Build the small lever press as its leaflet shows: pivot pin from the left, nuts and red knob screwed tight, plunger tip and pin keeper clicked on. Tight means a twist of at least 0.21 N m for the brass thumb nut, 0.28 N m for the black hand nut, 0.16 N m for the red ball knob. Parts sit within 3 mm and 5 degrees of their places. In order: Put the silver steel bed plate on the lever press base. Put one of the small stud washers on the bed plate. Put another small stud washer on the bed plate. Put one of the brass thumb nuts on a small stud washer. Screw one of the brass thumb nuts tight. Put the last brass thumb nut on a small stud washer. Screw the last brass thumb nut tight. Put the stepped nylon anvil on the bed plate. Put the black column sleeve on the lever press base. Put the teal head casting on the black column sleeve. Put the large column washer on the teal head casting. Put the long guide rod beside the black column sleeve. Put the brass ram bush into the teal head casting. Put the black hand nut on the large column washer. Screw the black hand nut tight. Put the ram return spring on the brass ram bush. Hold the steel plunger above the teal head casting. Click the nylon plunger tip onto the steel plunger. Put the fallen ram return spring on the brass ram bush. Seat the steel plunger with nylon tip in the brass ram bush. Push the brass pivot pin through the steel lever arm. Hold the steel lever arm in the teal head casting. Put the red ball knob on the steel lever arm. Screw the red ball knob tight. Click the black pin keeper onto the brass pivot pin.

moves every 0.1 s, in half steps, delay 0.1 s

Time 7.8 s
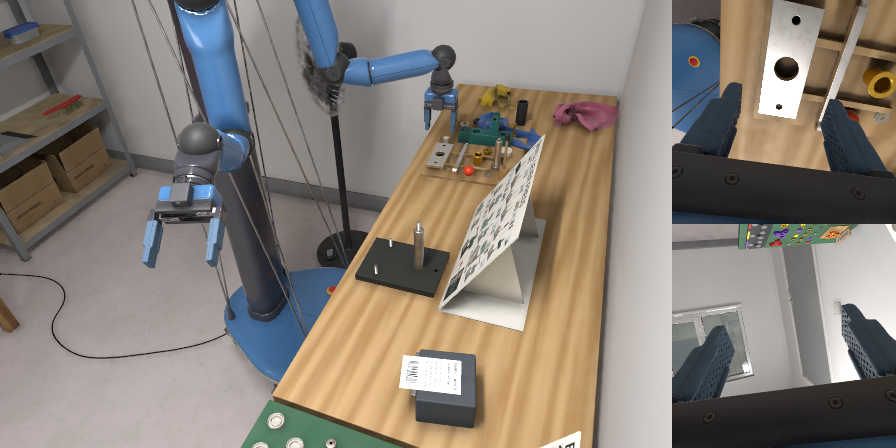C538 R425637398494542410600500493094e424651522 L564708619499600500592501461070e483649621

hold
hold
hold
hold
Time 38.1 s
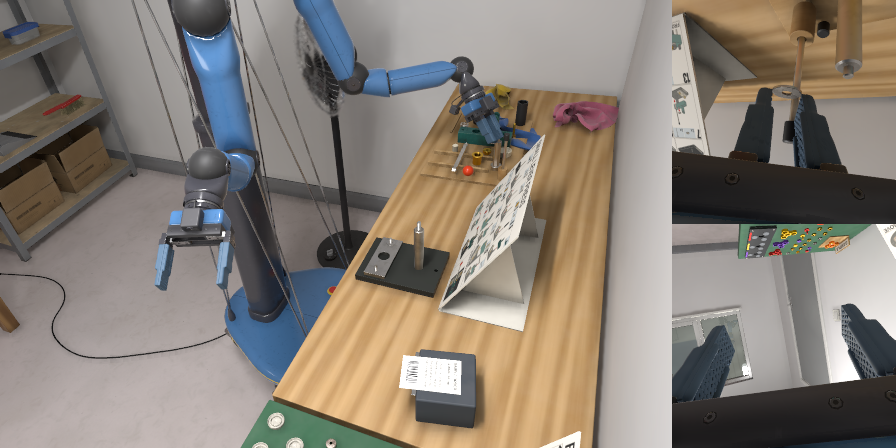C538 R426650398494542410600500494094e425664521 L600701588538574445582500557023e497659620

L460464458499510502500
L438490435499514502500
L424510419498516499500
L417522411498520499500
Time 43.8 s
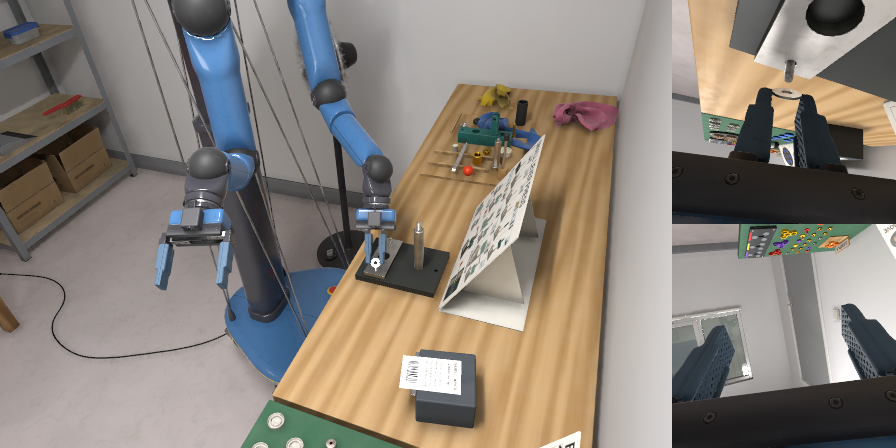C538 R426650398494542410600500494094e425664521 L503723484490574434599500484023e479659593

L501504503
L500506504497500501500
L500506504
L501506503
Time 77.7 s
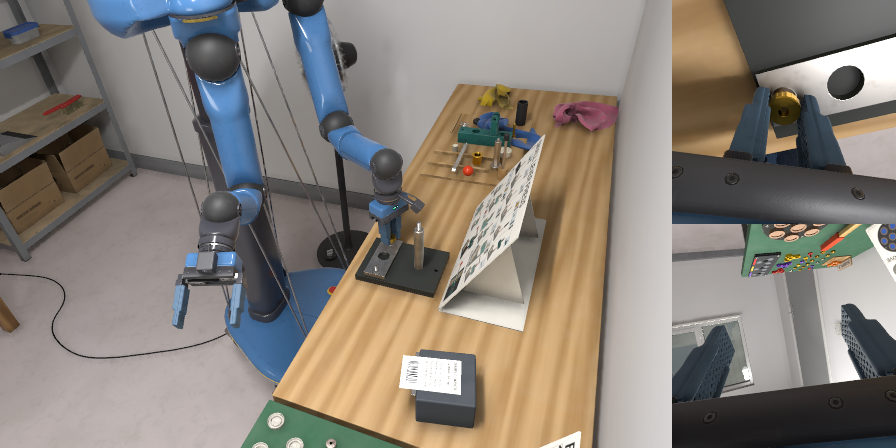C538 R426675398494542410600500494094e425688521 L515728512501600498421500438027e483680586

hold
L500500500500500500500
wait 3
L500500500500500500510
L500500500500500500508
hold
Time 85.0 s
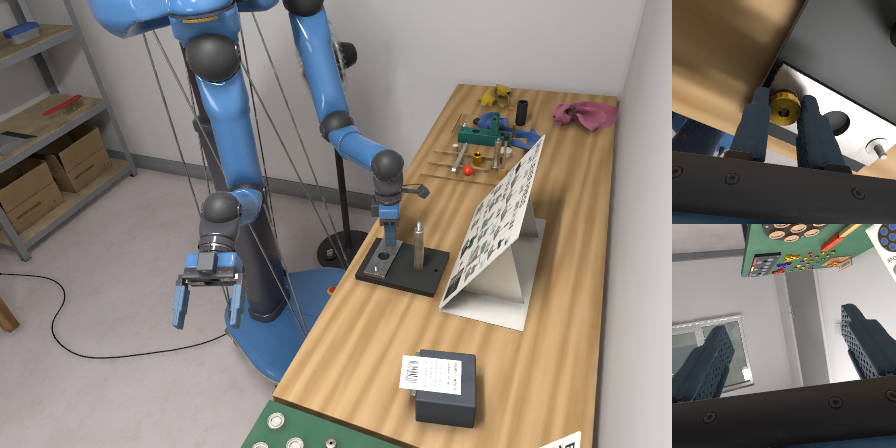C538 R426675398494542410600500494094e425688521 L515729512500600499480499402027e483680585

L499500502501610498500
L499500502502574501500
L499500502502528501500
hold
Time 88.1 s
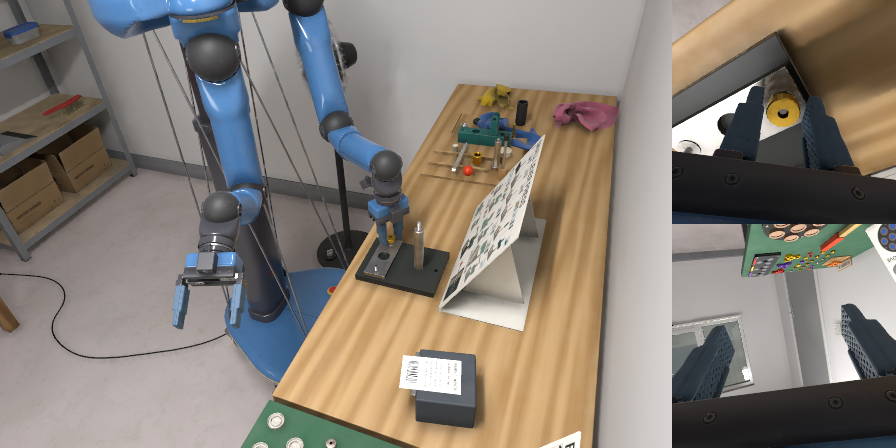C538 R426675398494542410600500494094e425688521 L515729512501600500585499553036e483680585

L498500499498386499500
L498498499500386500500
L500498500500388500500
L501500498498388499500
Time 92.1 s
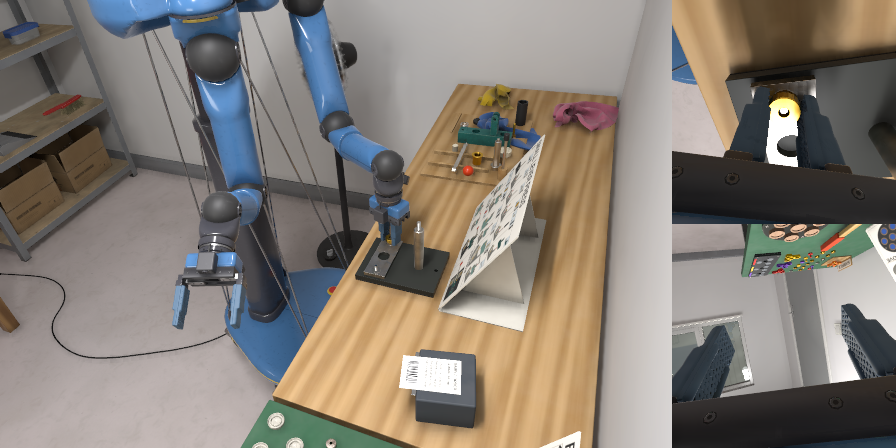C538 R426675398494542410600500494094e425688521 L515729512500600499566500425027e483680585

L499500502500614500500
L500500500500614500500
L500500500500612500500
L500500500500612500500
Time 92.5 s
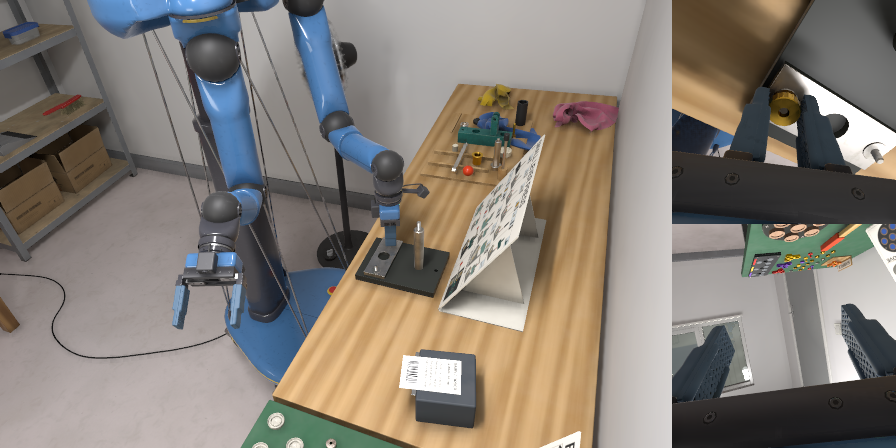C538 R426675398494542410600500494094e425688521 L515729512500600499485499401027e483680585

L500500500500614500500
L500500500501584498500
L500500500501538498500
hold
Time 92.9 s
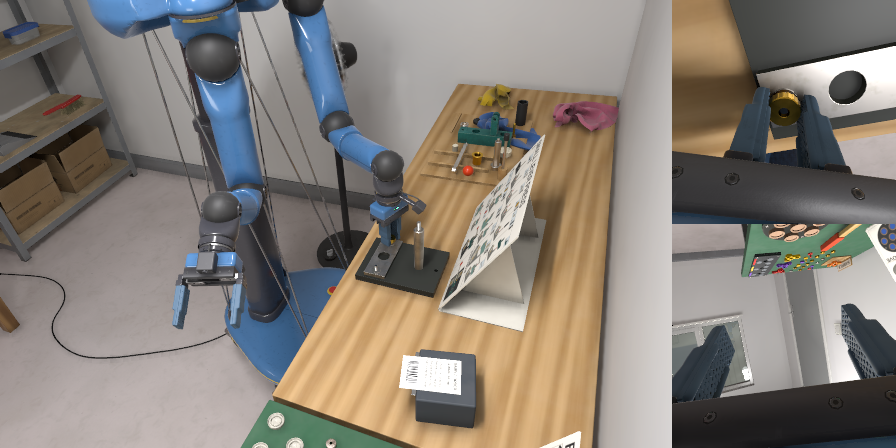C538 R426675398494542410600500494094e425688521 L515729512500600500425499434027e483680585

hold
L500500500500498500510
L500500500500498500508
hold
hold
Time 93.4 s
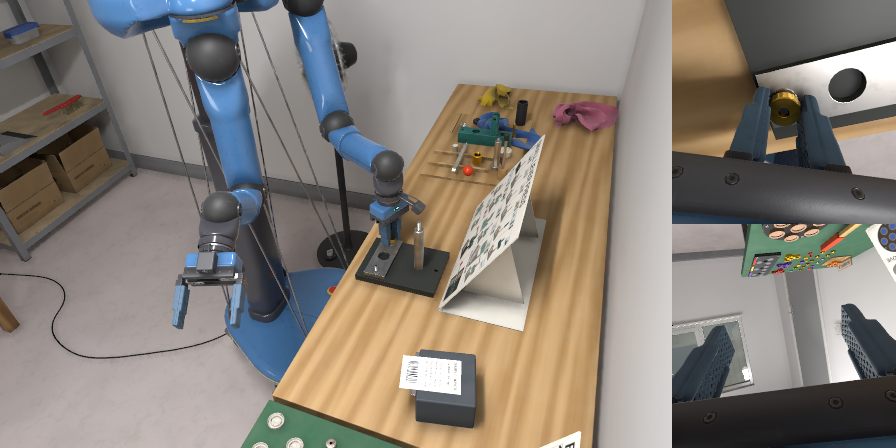C538 R426675398494542410600500494094e425688521 L515729512500600499424499434027e483680585

L502498501501490498500
L499498502501448498500
L499498502500406500500
L500500500500390500500
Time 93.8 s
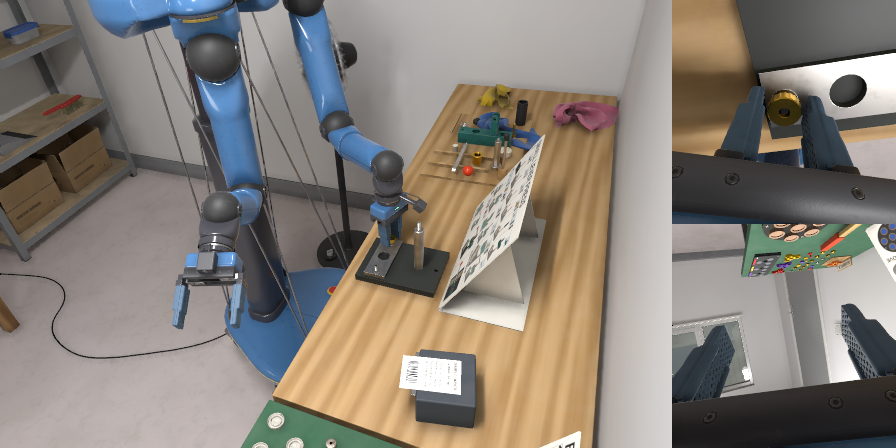C538 R426675398494542410600500494094e425688521 L515729512500600500437500422035e483680585

L500500500498386499500
L500500500498386499500
L502498501500386500500
L500498500501388498500
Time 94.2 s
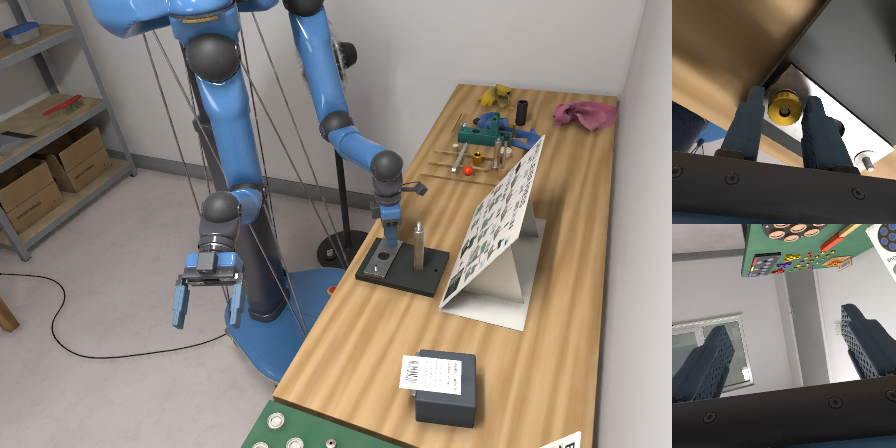C538 R426675398494542410600500494094e425688521 L515729512500600500518499402035e483680585

L499500502501388498500
L499500502498386499500
L500500500498386499500
L500500500500386500500
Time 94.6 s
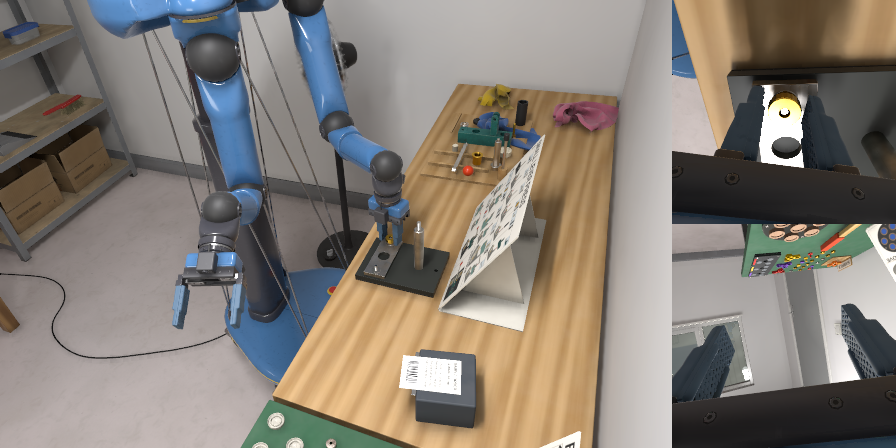C538 R426675398494542410600500494094e425688521 L515729512501600500587499450035e483680585

L500498500500386500500
L500498500498388499500
L500500500498388499500
L500500500500386500500
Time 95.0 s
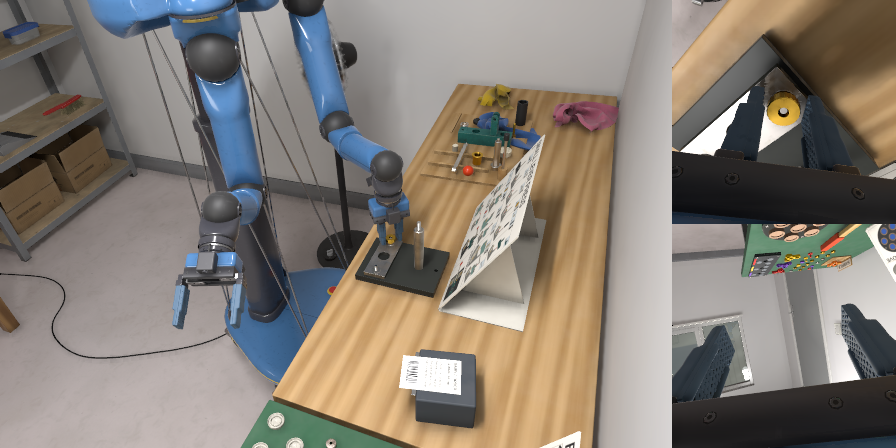C538 R426675398494542410600500494094e425688521 L515729512501600501594499534035e483680585

L500500500500386500500
L500500500499386497500
L500500500499386497500
L498498499498388499500
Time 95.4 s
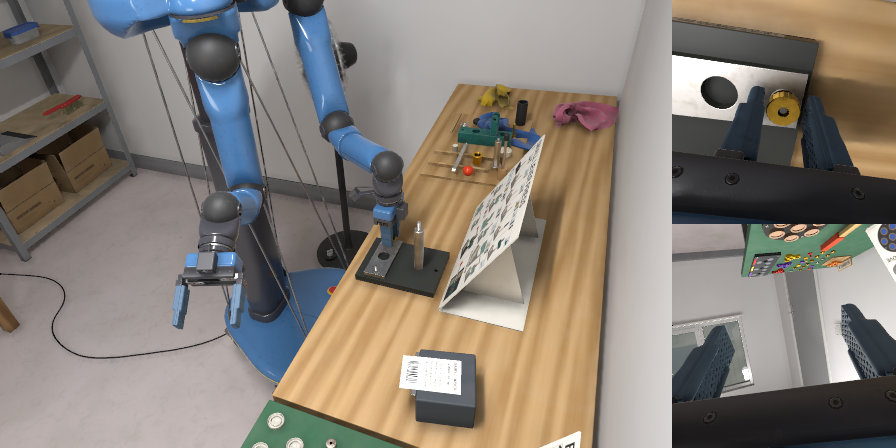C538 R426675398494542410600500494094e425688521 L515729512501600501534499594035e483680585

L500498500498388499500
L500500500498386499500
L500500500498386499500
L500500500500388500500
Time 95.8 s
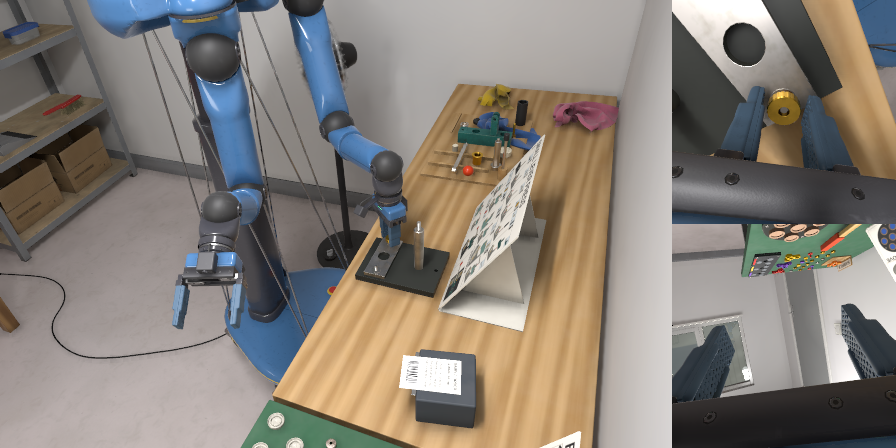C538 R426675398494542410600500494094e425688521 L514729512500600501450500587035e483680585

L500500500498388499500
L500500500498386499500
L499500502498398499500
L500500500500440500500
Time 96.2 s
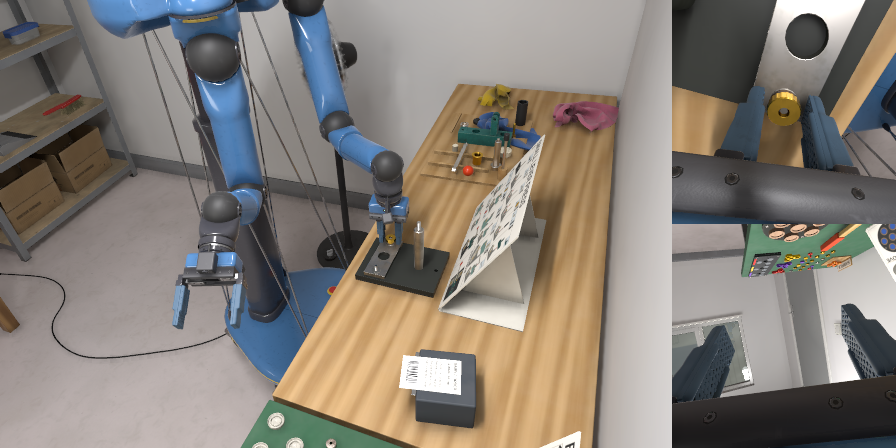C538 R426675398494542410600500494094e425688521 L515729512500600500402500518035e483680585

L500500500500480500500
hold
hold
L500498500500502500465
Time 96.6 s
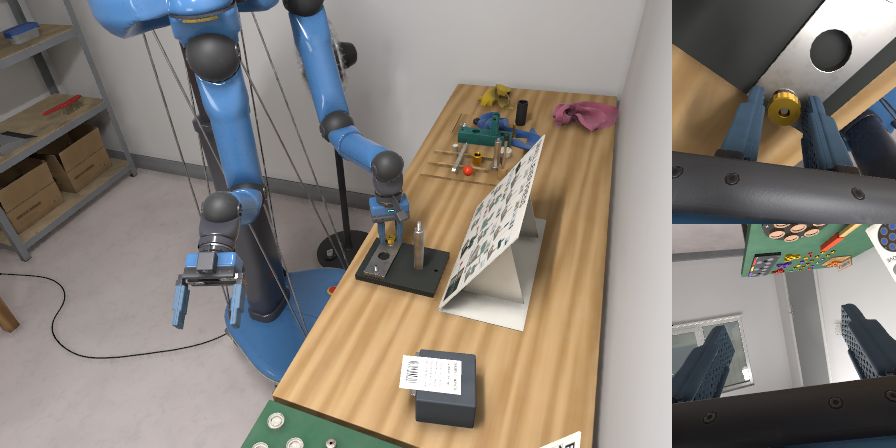C538 R426675398494542410600500494094e425688521 L515729512500600500400500491035e483680585

hold
L500500500
hold
hold
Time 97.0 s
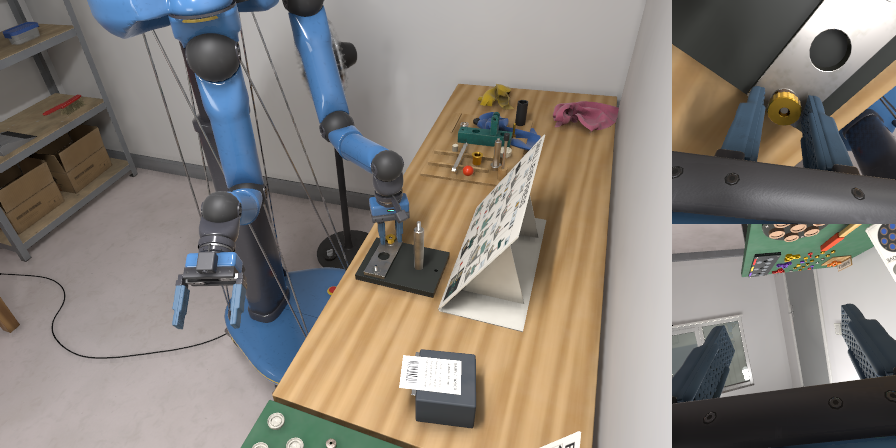C538 R426675398494542410600500494094e425688521 L515729512500600500400500491028e483680585

hold
L500500500500510500500
L500500500500552500500
L500500500500594500500
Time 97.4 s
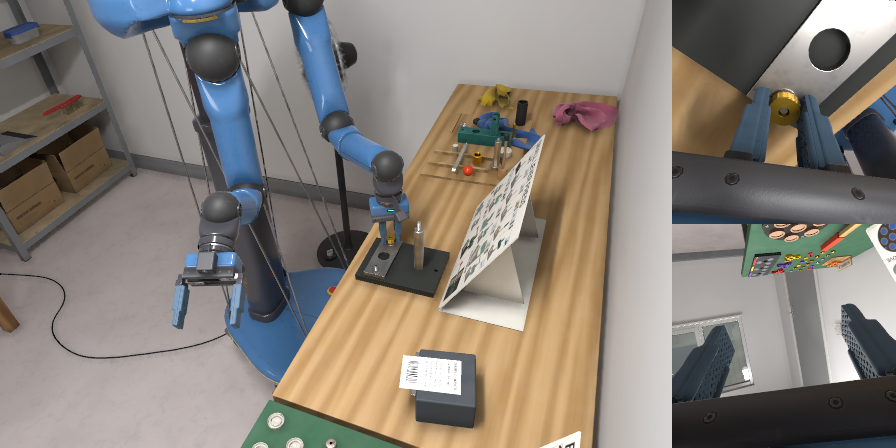C538 R426675398494542410600500494094e425688521 L515729512500600500400500495027e483680585

L500500500500610500500
L500500500500612500500
L500500500500614500500
L500500500502614501500
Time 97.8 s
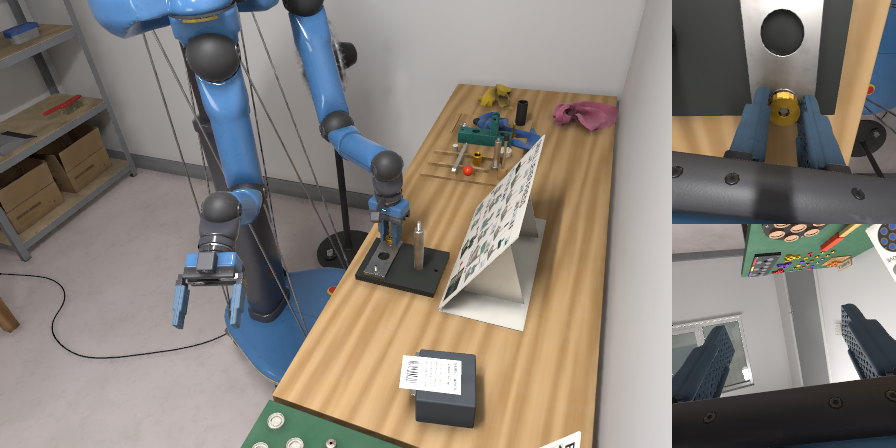C538 R426675398494542410600500494094e425688521 L515729512500600500425500566027e483680585

L500500500502612501500
L500500500502614501500
L500500500502614501500
L500500500502614501500
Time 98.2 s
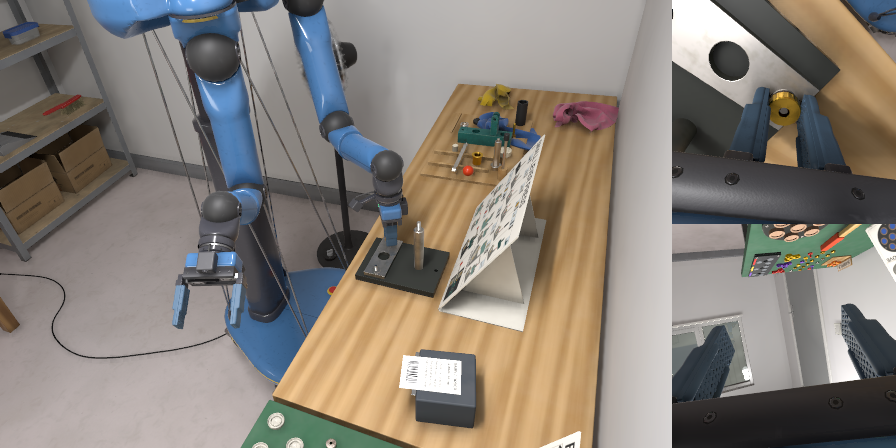C538 R426675398494542410600500494094e425688521 L515729512500600499503501600027e483680585

L500500500502614501500
L500500500501614498500
L500500500501612498500
L500500500503614499500
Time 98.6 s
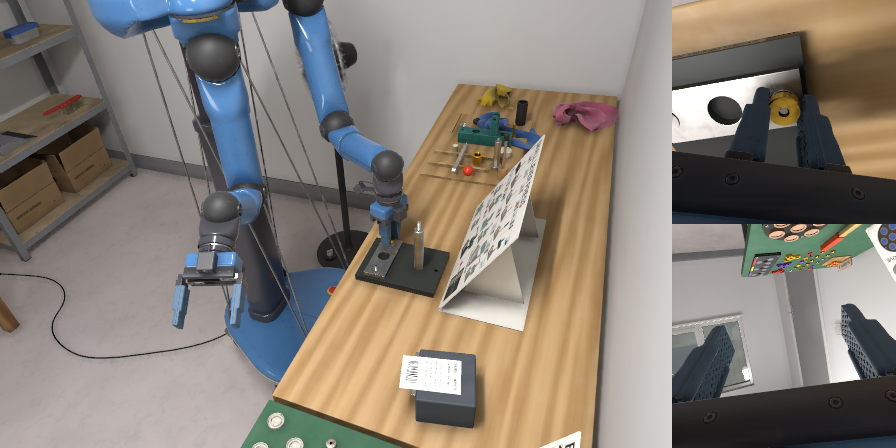C538 R426675398494542410600500494094e425688521 L515729512500600499578501562027e483680585

L500500500503614499500
L500500500500614500500
L500500500500612500500
L499500502500612500500
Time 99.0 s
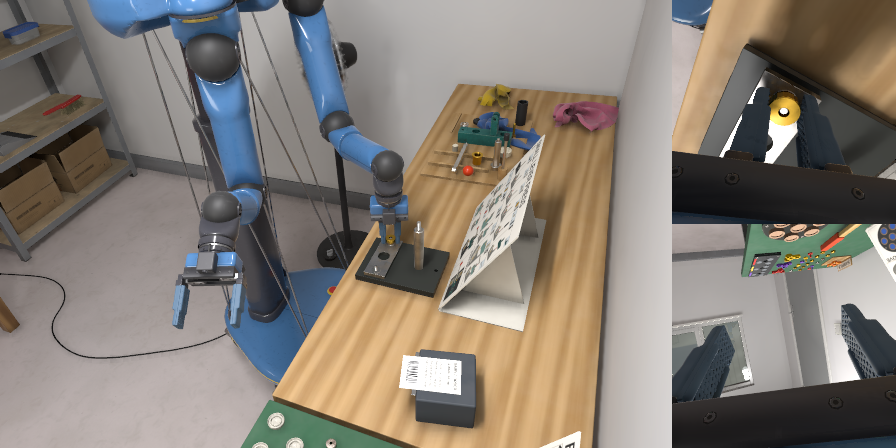C538 R426675398494542410600500494094e425688521 L515729512500600500598500480027e483680585

L499500502500614500500
L500500500500614500500
L500500500500614500500
L500500500500614500500
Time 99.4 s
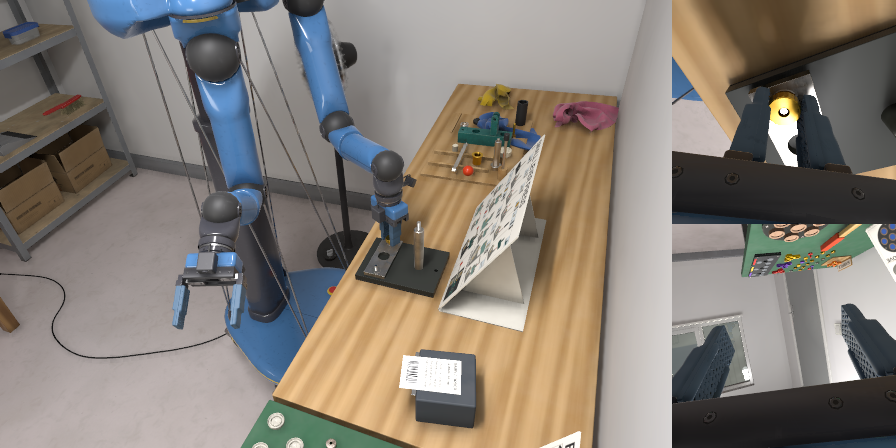C538 R426675398494542410600500494094e425688521 L515729512500600500548500412027e483680585

L500500500500614500500
L500500500500612500500
L500500500500612500500
L500500500500602500500
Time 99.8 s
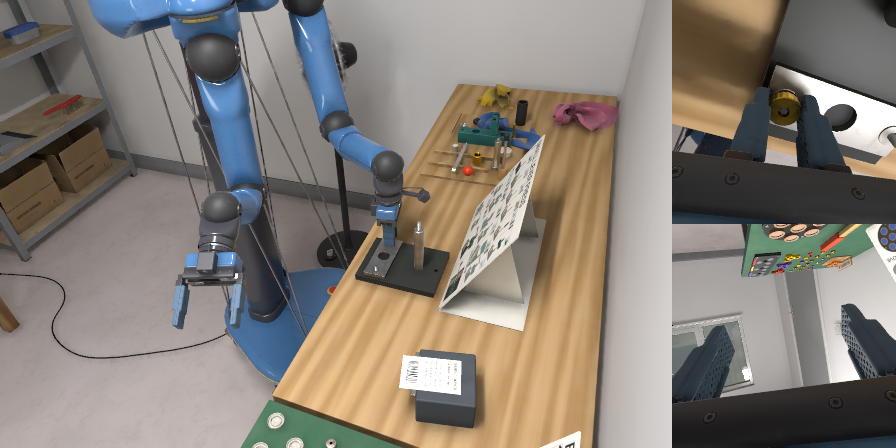C538 R426675398494542410600500494094e425688521 L515729512500600500464499407027e483680585

L500500500500560500500
L500500500500520500500
hold
hold
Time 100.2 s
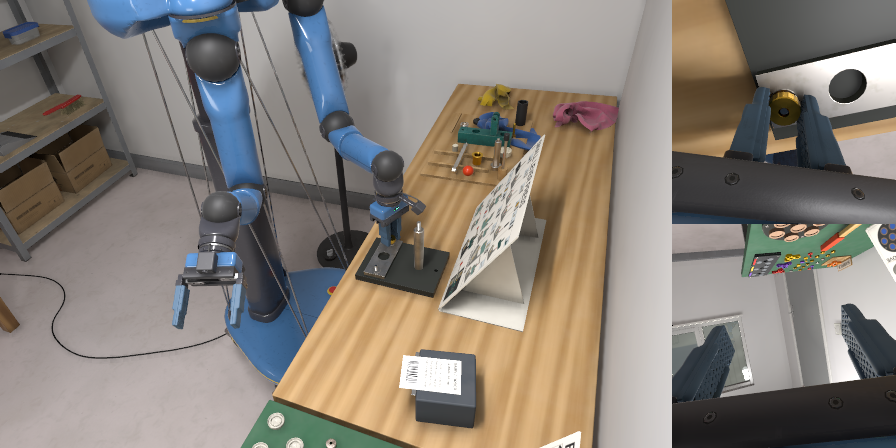C538 R426675398494542410600500494094e425688521 L515729512500600500425499434027e483680585

L500500500501500498510
L500500500501500498509
hold
hold
hold
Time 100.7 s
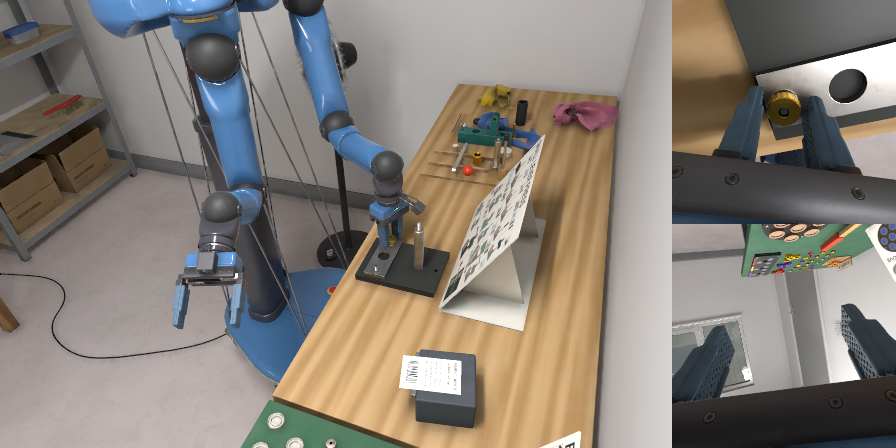C538 R426675398494542410600500494094e425688521 L515729512500600500424500434037e483680585

hold
L499500502500488500500
L501500503500446500500
L502498501500406500500
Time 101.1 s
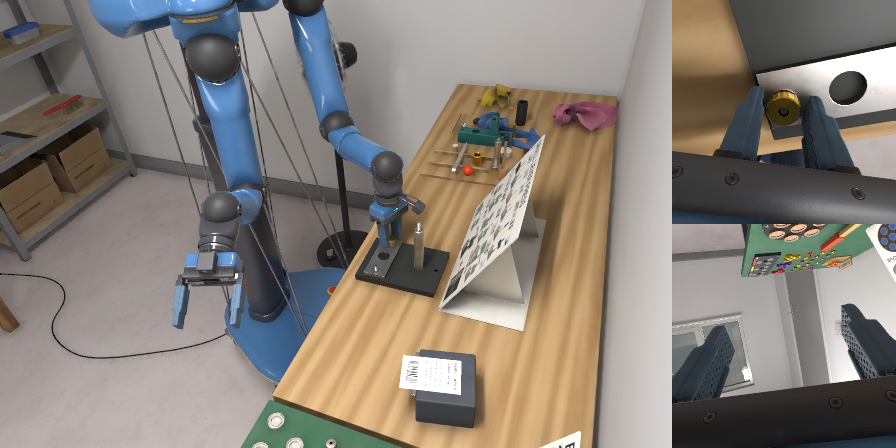C538 R426675398494542410600500494094e425688521 L514729512500600500431500428036e483680585

L500498500500390500500
L500500500498388499500
L499500502499388497500
L499500502500386500500
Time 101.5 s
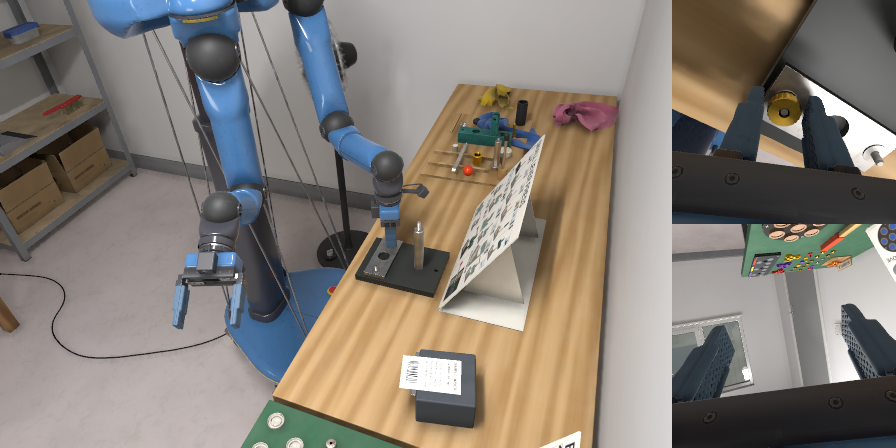C538 R426675398494542410600500494094e425688521 L515729512501600500507500400036e483680585

L500498500500386500500
L500498500501386498500
L500500500499388497500
L500500500498388499500
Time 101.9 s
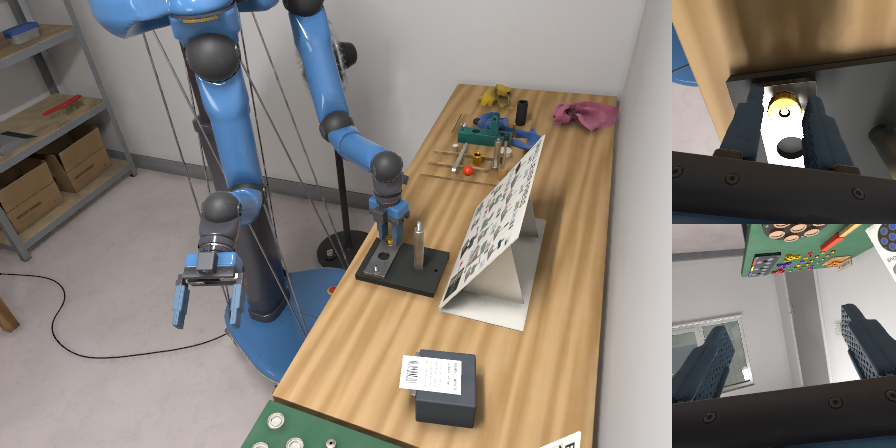C538 R426675398494542410600500494094e425688521 L515729512501600501581500441036e483680585

L499500502498386499500
L500500500500386500500
L500500500500388500500
L500498500498388499500
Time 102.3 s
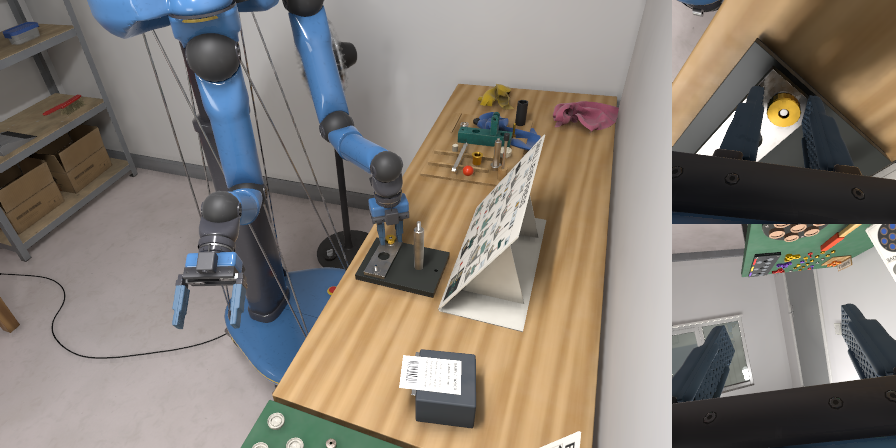C538 R426675398494542410600500494094e425688521 L515729512501600501597499524036e483680585

L500498500498386499500
L500500500498386499500
L500500500500386500500
L500500500500388500500
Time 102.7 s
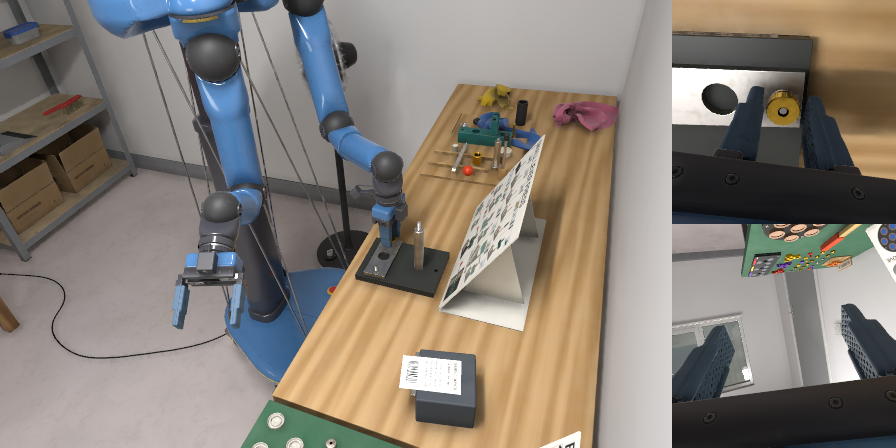C538 R426675398494542410600500494094e425688521 L515729512500600501544499590036e483680585

L500500500499388497500
L498500499499386497500
L498498499498386499500
L500498500498388499500
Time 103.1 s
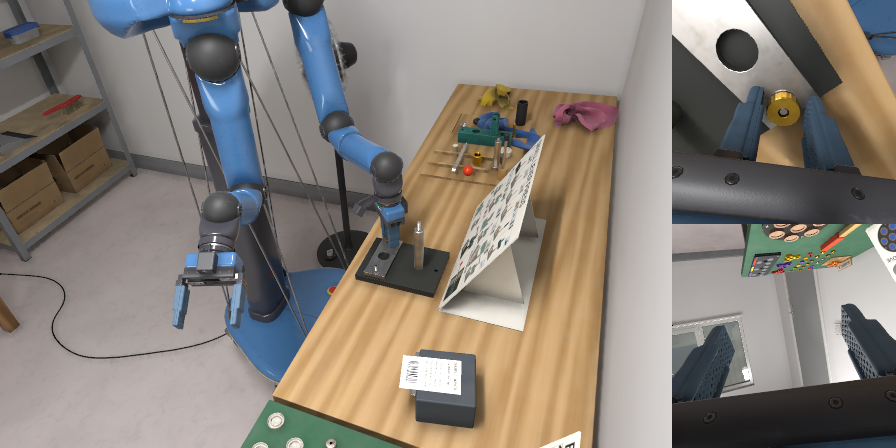C538 R426675398494542410600500494094e425688521 L514729512500600501460499592036e483680585

L502500501498388499500
L500500500498386499500
L500500500498388499500
L500500500500398500500
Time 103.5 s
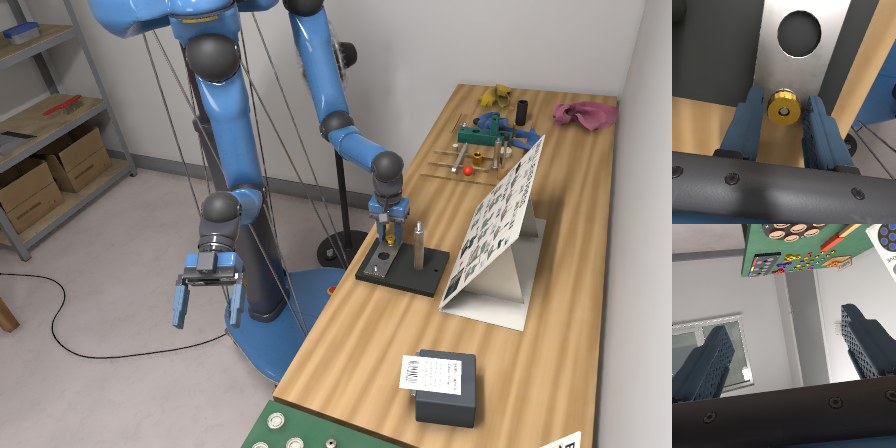C538 R426675398494542410600500494094e425688521 L515729512500600500404500529036e483680585

L500500500500440500500
L500498500500482500500
hold
hold
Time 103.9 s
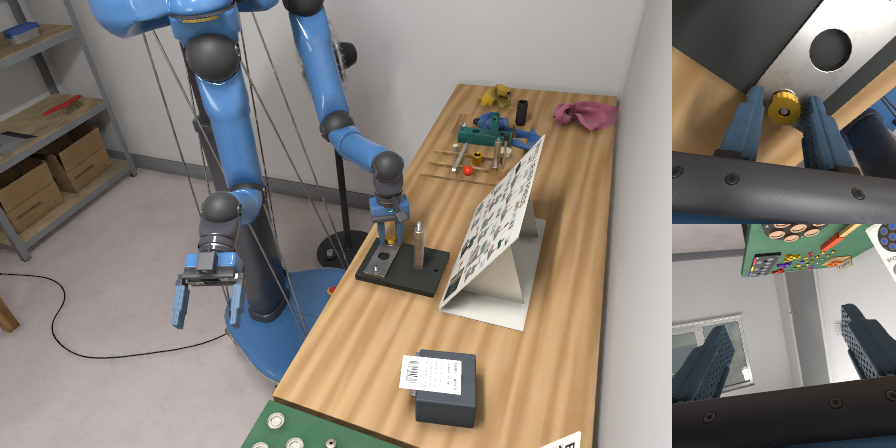C538 R426675398494542410600500494094e425688521 L515729512500600500400500492036e483680585

L500500500500500500465
hold
hold
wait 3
L500500500498510499500
